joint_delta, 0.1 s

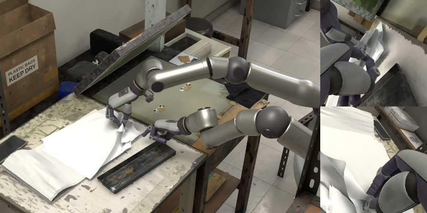R joints 0 63 42 -20 36 3, 781 -275 63, 4 4 -100, 100 5 4, 0, tips 16 36 138, 22 50 130, 6 54 133, -13 61 134. L joints -29 64 87 -137 23 104, 646 -175 35, 40 11 -91, -70 68 -23, 0, tips 36 -86 104, 29 -120 134, 6 -27 83, -11 -25 77. Camera 771 1292 1321, -7 -80 -60, -100 6 4

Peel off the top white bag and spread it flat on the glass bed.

R532441594529459457500t501505499i500495497m500499499r500500499 L533434584425502552500t501500500i500497499m500500500r500500500
